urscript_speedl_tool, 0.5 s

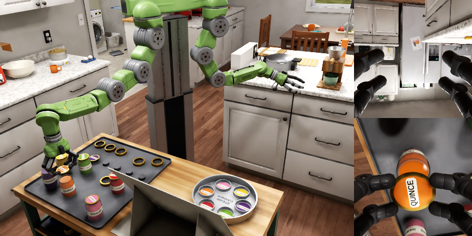R -503 752 1026, 0 100 1, 69 -1 73, 33, tips 19 -25 130, 18 24 130, -18 25 130, -18 -25 130. L 692 716 1703, 86 35 -37, 40 0 92, 67, tips 18 42 147, 18 -42 147, -18 -42 147, -18 42 147. Base. Camera 883, -2 46 89, 100 5 0

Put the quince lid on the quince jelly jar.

speedl(in_tool([0.001, -0.001, 0.026, 0.00, 0.00, 0.00]), a=5) # right
rq_move(217) # right
set_thumb([0.000, 0.000, 0.000]) # right
set_index([0.000, 0.000, 0.000]) # right
set_middle([0.000, 0.000, 0.000]) # right
set_ring([0.000, 0.000, 0.000]) # right
speedl(in_tool([0.000, 0.001, 0.001, 0.00, 0.00, 0.00]), a=5) # left
rq_move(118) # left
set_thumb([0.000, 0.000, 0.000]) # left
set_index([0.000, 0.000, 0.000]) # left
set_middle([0.000, 0.000, 0.000]) # left
set_ring([0.000, 0.000, 0.000]) # left
set_base([0.000, 0.000, 0.000])
